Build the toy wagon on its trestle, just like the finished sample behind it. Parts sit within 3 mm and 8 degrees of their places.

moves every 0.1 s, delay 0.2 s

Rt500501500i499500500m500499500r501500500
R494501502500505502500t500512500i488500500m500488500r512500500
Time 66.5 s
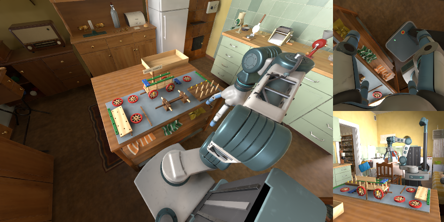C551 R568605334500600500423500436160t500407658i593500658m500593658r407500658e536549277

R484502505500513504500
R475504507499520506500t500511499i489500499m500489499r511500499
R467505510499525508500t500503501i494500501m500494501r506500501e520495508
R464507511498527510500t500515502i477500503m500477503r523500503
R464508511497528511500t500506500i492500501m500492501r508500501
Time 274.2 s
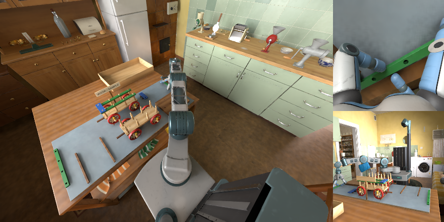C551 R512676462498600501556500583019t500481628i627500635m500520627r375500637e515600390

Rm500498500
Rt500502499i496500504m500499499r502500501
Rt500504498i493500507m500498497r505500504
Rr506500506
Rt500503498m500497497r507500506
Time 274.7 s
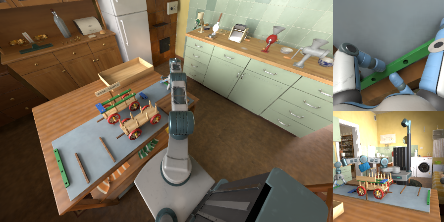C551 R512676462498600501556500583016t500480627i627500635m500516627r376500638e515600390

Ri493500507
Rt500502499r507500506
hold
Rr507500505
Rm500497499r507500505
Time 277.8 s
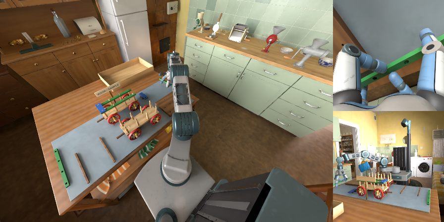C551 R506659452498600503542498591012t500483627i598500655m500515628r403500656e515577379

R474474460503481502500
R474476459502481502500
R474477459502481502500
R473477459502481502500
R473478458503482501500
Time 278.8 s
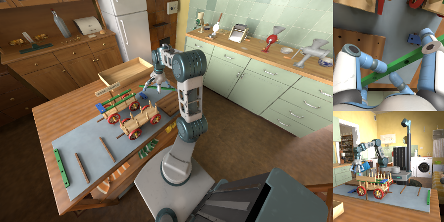C551 R479634410489599512476486596012t500483627i598500655m500515628r403500656e518549339

R472486457504482500500
R471488457504481500500
R471491456504482500500
R472495455505482500500
R472504457505481499500
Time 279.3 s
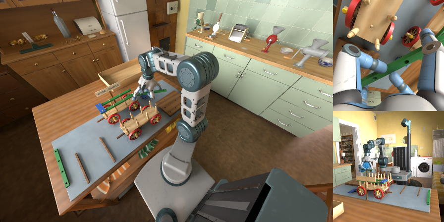C551 R464627388484597516446478581012t500483627i598500655m500515628r403500656e523546325

R473513460506480499500t500502500m500495495
R478519466505483499500
R484520474504486499500
R491513486
R497505495500497500500
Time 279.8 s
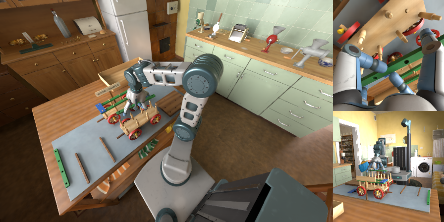C551 R450632367480596520423472557012t500483628i598500655m500514627r403500656e523546322

hold
hold
hold
R500502501498501497500
R501504502495501493500
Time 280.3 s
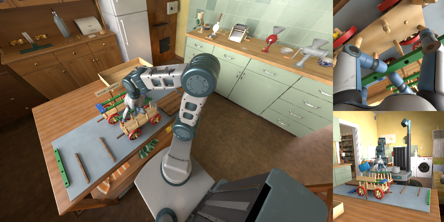C551 R449635365479596520420471553012t500483628i598500655m500514627r403500656e523546323

R500506502495501494500
R500506501497500496500
R500506500
R500508500
R500511500
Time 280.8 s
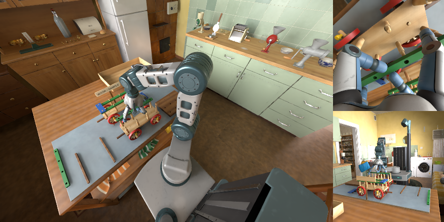C551 R449637365487598515419481555012t500483628i598500655m500514627r403500656e516546325

R500513500
R500510500
hold
hold
hold
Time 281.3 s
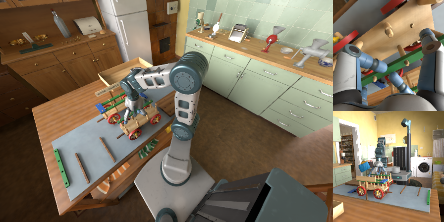C551 R449643365487598515419481555012t500483628i598500655m500514627r403500656e515546326

hold
Rt500501499m500498498
Rt500500499m500500499
Rt500498500m500502500
Rt500495500m500504500
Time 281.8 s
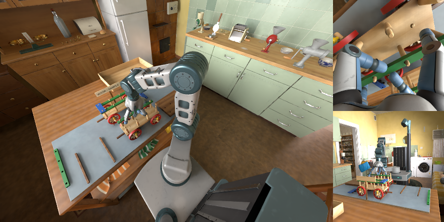C551 R449642365487598515419481555013t500483628i598500655m500515628r403500656e515546326

Rt500491500i508500496m500510500r492500496
Rt500494500i514500492m500508500r483500490
Ri519500488r482500489
Ri517500489r483500489
Ri513500491r488500491
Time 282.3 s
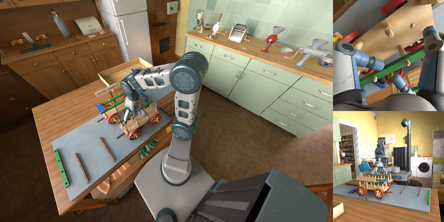C551 R449642365487598515419481555030t500475628i610500649m500524627r389500648e515546326

Ri508500494r492500494
Rr496500496
Ri502500498
hold
R500497500r499500499
R500484500
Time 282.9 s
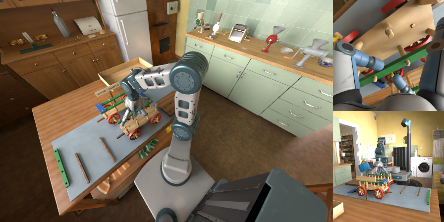C551 R449642365487598515419481555030t500475628i623500639m500524627r377500639e515546326

R497470498
R483469488500494498500
R468476476500487496500
R455485467501482495500
R450491464501481496500
